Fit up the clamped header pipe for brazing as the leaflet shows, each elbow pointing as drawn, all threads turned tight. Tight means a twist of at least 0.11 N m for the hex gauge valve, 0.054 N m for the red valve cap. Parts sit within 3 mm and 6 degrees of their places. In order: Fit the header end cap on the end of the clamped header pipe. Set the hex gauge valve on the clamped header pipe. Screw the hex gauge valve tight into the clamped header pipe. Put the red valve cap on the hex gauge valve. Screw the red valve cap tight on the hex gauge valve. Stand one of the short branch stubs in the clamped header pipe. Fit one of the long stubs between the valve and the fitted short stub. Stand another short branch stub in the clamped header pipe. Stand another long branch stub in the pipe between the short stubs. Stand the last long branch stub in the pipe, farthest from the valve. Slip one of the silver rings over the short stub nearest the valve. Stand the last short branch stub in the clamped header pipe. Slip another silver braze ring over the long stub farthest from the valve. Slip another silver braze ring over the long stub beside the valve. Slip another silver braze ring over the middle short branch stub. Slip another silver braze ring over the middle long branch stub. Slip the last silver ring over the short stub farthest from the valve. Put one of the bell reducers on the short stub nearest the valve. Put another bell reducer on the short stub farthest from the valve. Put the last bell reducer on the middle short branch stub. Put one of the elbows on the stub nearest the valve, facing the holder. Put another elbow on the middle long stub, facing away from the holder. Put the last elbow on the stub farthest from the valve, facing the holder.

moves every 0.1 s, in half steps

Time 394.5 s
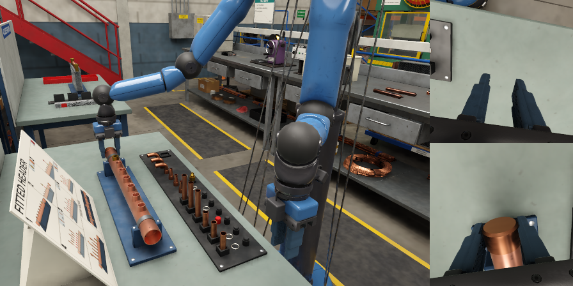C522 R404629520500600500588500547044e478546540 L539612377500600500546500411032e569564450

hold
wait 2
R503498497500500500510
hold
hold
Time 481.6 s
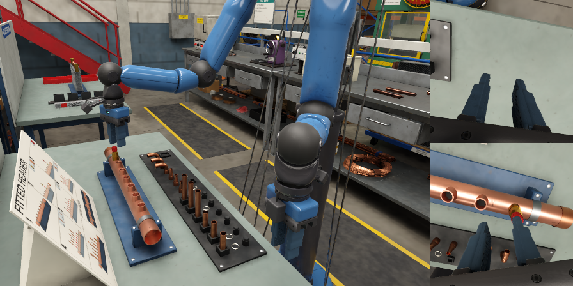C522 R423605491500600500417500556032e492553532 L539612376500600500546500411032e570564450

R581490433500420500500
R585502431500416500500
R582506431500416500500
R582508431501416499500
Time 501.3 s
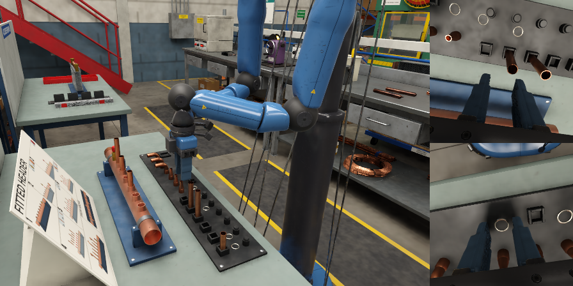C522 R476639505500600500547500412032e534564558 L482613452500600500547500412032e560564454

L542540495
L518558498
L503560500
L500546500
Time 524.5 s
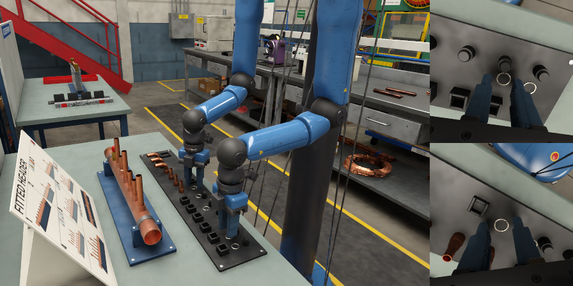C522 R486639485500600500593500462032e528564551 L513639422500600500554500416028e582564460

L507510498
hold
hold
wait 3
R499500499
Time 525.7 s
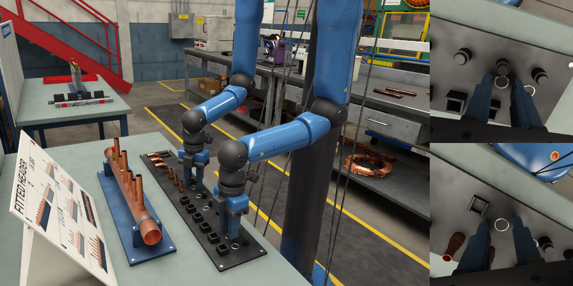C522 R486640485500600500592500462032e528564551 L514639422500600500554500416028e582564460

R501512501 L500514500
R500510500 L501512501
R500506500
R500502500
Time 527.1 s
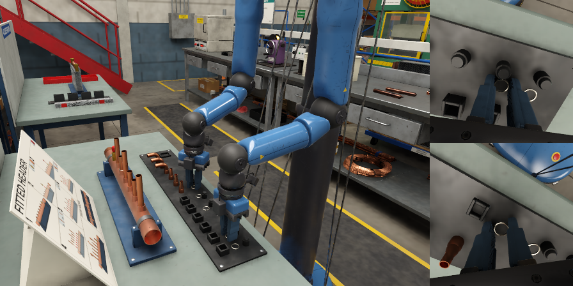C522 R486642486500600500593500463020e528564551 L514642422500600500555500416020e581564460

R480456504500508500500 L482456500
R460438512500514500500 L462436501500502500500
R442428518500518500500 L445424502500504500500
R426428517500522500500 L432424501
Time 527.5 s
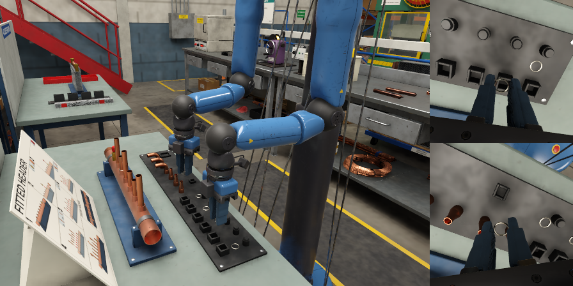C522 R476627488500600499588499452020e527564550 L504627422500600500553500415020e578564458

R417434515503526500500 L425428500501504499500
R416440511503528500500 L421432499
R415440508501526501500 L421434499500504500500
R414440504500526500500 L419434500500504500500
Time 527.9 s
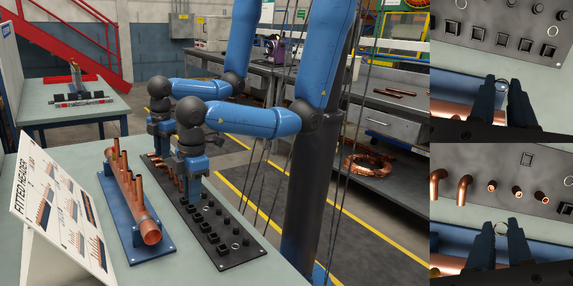C522 R456613491500600500576500435020e518563544 L487611422500600500551500414020e563564451

R415440499500528500500 L419434500
R415442494501528501500 L419436500500504500500
R416442486501526501500 L419438500
R417442479500526500500 L419442500500504500500
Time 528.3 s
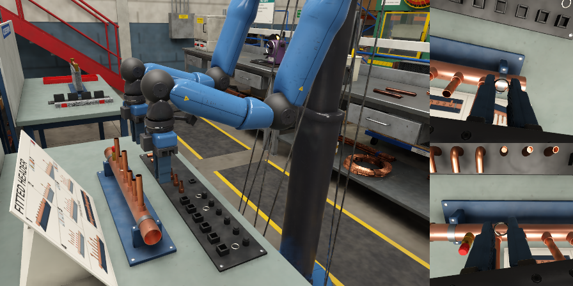C522 R437600489500600500561500421020e503558535 L468597422500600500549499413020e544560446

R422450476500526500500 L425456500
R433464476500522500500 L436476499501502501500
R452482479500516500500 L456496501
R474500487499510501500 L479510500
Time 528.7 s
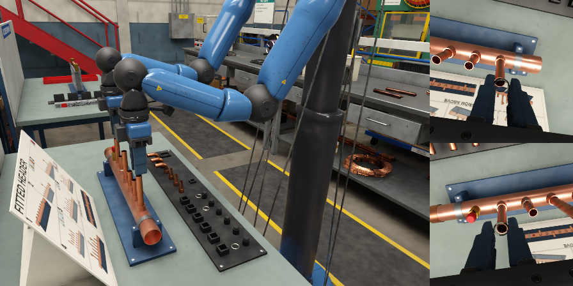C522 R424594484501600500548500412020e490550527 L456594422500600500548500412020e531554443

R490506494 L494512500499502501500
L501506501
hold
hold
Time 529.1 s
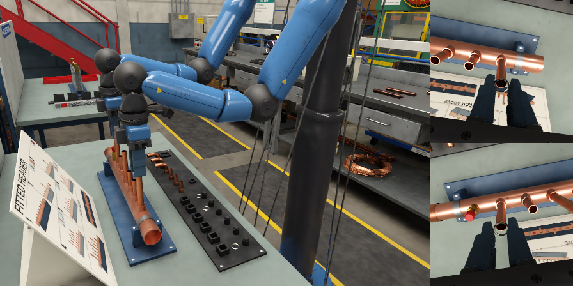C522 R424595483500600500547500412020e489550527 L456595423500600500547500412020e531554443

hold
L499504499
L500510500
L500516500
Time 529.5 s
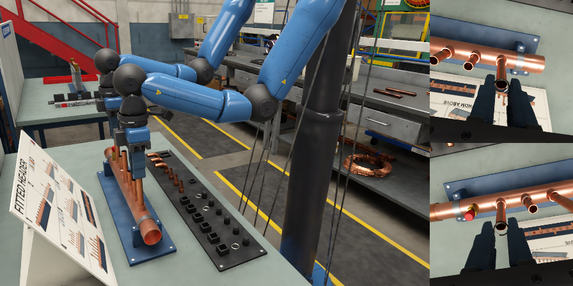C522 R423595483500600500547500412020e489550527 L455596422500600500547500412020e531554444

R501500501 L501522501
L501540501
L500558500
L500568500
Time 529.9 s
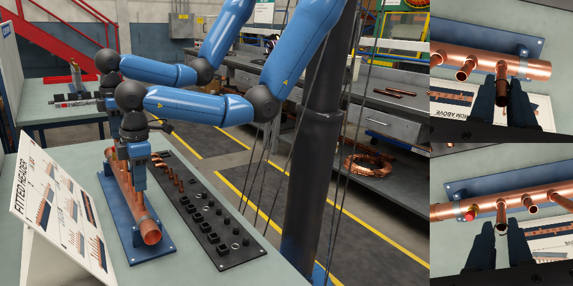C522 R423595483500600500547500412020e489550527 L456607422500600500547500412020e532555444

L500566500
L500550500
L500532500
L501516501
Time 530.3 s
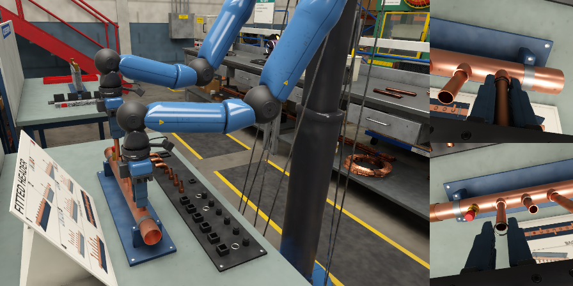C522 R423595483500600500547500412020e489550527 L455617422500600500547500412020e532555444

hold
L500500500
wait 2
R500504500
R500508500
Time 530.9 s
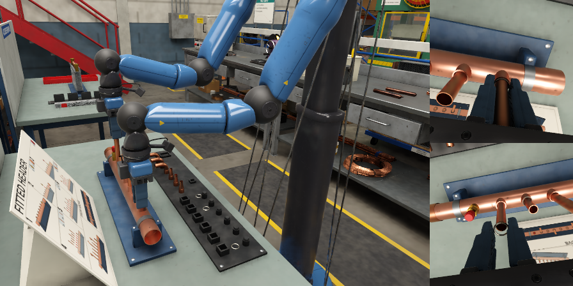C522 R423595483500600500547500412020e489550527 L455617422500600500547500412020e533555444

R500516500
R500524500
R501542501
R501558501
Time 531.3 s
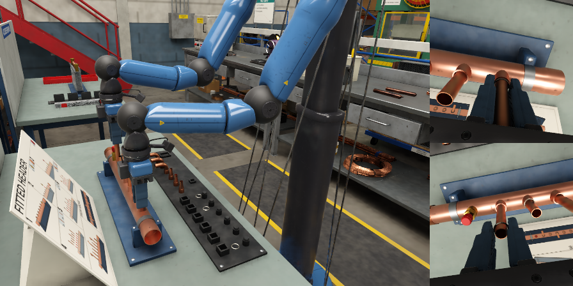C522 R423601483500600500547500412020e489550527 L456617422500600500547500412020e533555444

R500566500
R500564500
R500550500
R500534500
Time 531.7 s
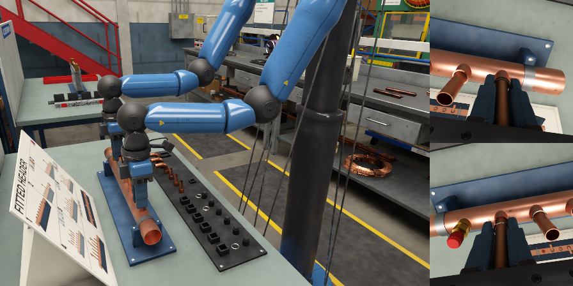C522 R423615483500600500547500412020e490550527 L455617422500600500547500412020e533555444

R500516500
hold
hold
R500500500500502500512 L500500500500500500512
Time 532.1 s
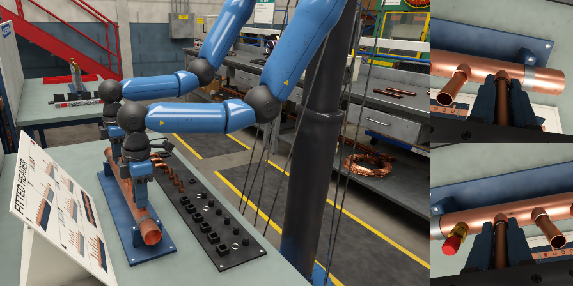C522 R423617483500600500547500412020e490550527 L456617422500600500547500412020e533555444

hold
hold
hold
hold
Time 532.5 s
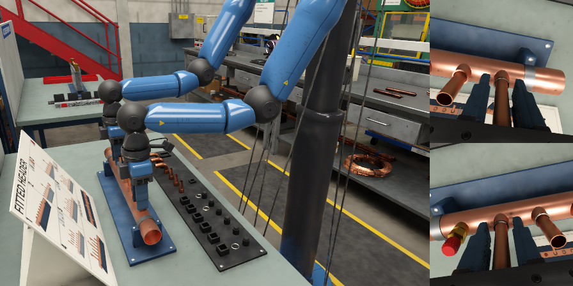C522 R423617483500600500546500411032e489550527 L455617422500600500547500412032e532555444

hold
R501498501 L501496501
R510490506 L506486502
R525484514 L513478506
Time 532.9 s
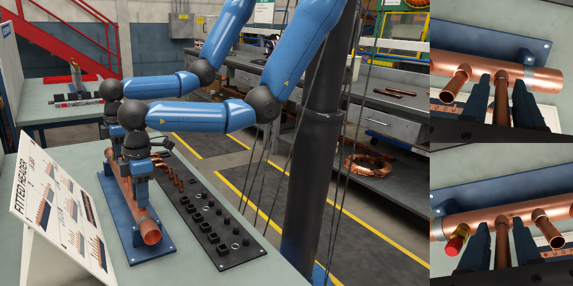C522 R425616484500600500547500411032e490551528 L456615423500600500547500412032e533555444

R548482530 L535480515
R568486550 L559488523
R573488565 L580502515
R568490574 L592514502
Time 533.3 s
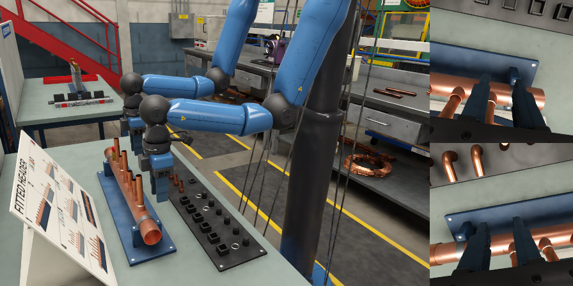C522 R439613496500600499547500412032e504559537 L470614426500600500547500412032e545560447

R555492570 L594524490
R539496561503500500500 L591530482
R524498543 L588532476
R511498526 L588534474
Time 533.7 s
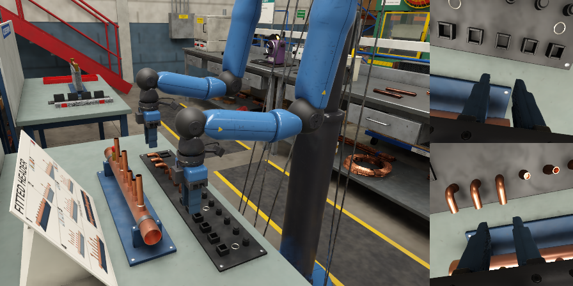C522 R446612508500600500547500412032e515563546 L491621422500600500547500412032e563564451

R505500512 L588534474
L586536472
L582540471
R500498500 L575544473
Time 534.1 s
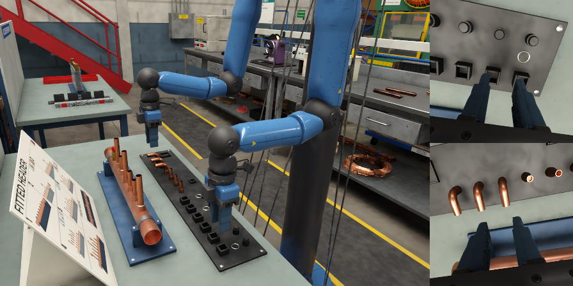C522 R447612509500600501547501412032e516563547 L509629415500600500547500412032e576564457

L561548479
L543546485
L524536492
L508522497
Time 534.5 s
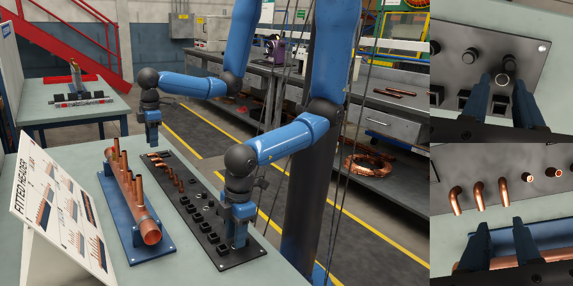C522 R447612509500600501547501412032e516563547 L517638413500600500547500412032e579564461

L501510499
hold
L500500500
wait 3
L500506500
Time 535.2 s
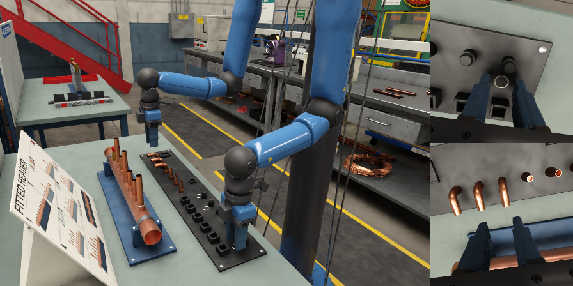C522 R447612508500600501547501412032e516563547 L518639413500600500547500412032e579564461

L500512500
L500512500
L500510500
L500506500
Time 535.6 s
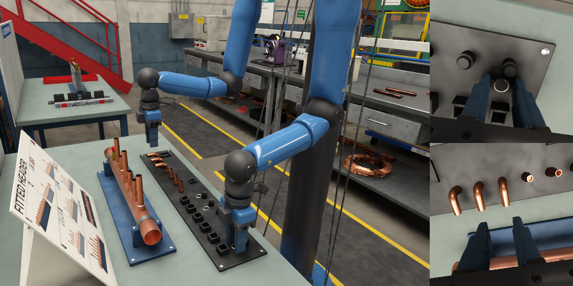C522 R447612508500600501547501412032e516563547 L518642413500600500547500412032e579564460

hold
hold
L500502500500500500468
hold
hold
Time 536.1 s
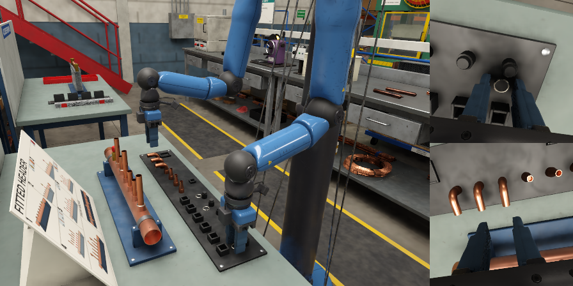C522 R447612509500600501547501412032e516563547 L518642413500600500547500412031e579564460

hold
hold
hold
L500494500
L496478502
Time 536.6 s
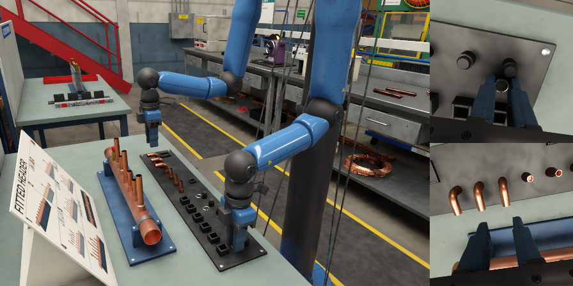C522 R447612509500600501547501412032e516563547 L518642413500600500547500412020e579564461

L482458508
L463438518
L444430527
L428434533
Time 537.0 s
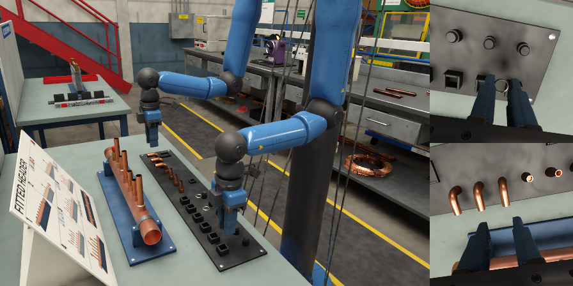C522 R447612509500600501547501412032e516563547 L510629416500600499547499412020e578564458

L420444536
L414452539
L413458540
L412460539
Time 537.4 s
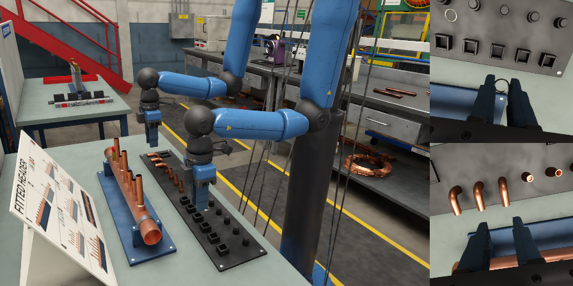C522 R447612508500600501547501412032e516563547 L491618425500600499547499412020e566564453

L410464541
L409464542
L409466542
L410466541
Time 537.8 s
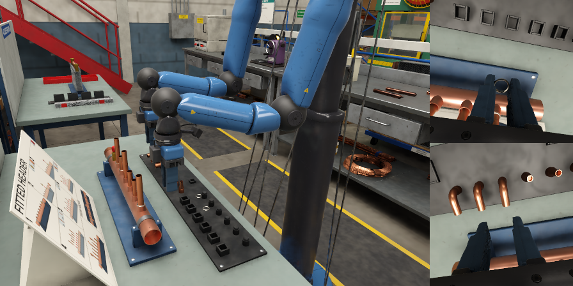C522 R447612508500600501547501412032e516563547 L471610434500600500547499412020e548561450

L410466541
L409468542
L416474540
L427484534
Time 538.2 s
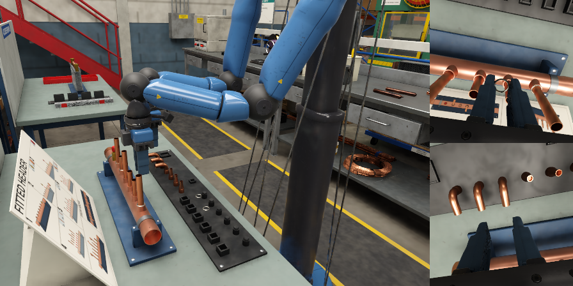C522 R447612508500600501547501412032e516563547 L453604442500600500547499412020e530554451

L446498524
L470508513
L488512505
hold
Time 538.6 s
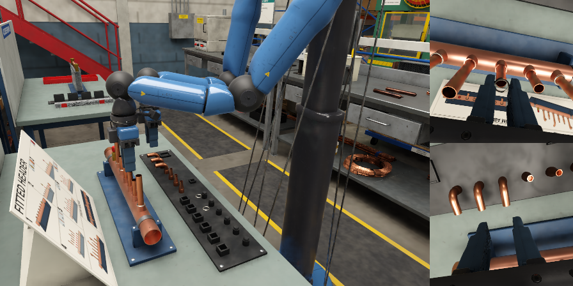C522 R447612509500600501547501412032e516563547 L443605447500600500547500412020e522550452

hold
hold
hold
L500504500
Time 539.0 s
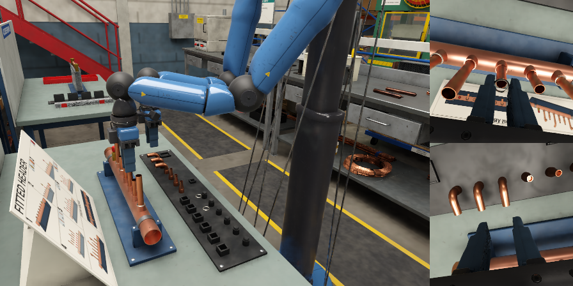C522 R447612509500600501547501412032e516563547 L443605447500600500547500412020e523550452

L500508500
L500514500
L503522500
L503536500
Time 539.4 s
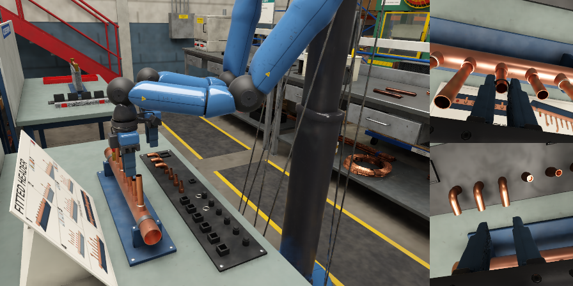C522 R447612508500600501547501412032e516563547 L443608447500600500547500412020e523550452

L500546500
L500540500
L500528500
L500516500
